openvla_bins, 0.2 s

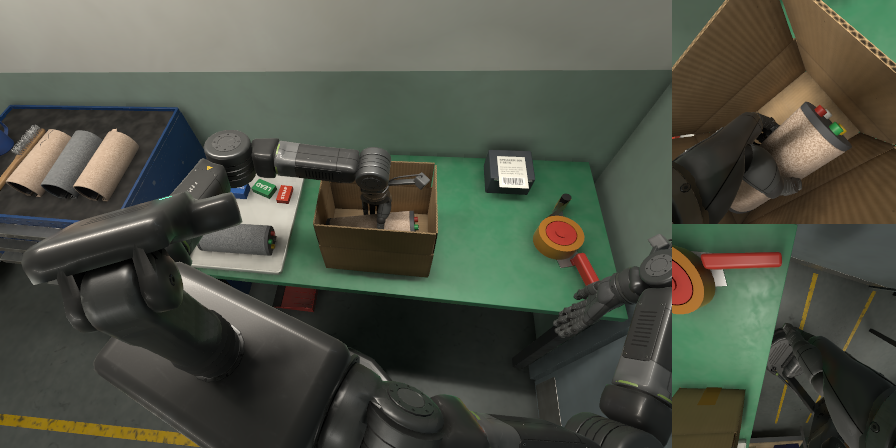R 456 137 791, -73 -10 68, 37 77 51, 27, tips 56 104 75, 26 141 100, 4 150 106, -18 145 98, -40 123 85. L 116 16 942, 1 90 45, -20 44 -88, 63, tips 14 -7 124, 20 -84 125, 4 -85 126, -13 -85 122, -28 -83 109. Base. Camera 945, -12 -53 -84

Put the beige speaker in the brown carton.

128 128 128 128 128 128 72 128 128 128 128 128 128 128 128 128 128 128 128 128 128 128 132 143 153 128 128 128 128 128 128 128 128 128 128 128 128 128 128 128 128 128 128 128 128 128 128
